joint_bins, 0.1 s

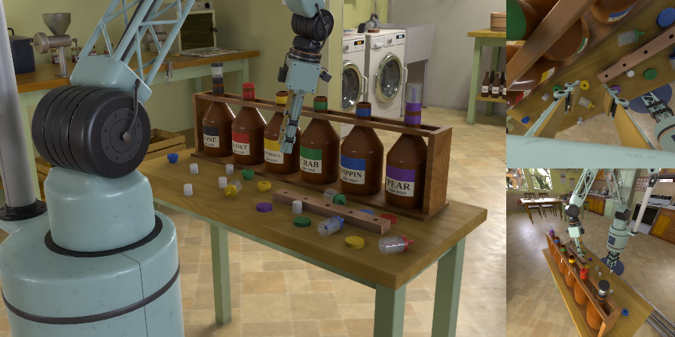R joints -10 39 105 19 41 39, 745 196 168, -10 20 -97, -70 -71 -7, 54. Torso joints 148. Camera -403 -779 586, 68 66 -32, 69 -73 -3

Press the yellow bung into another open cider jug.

119 131 131 112 118 142 78 128
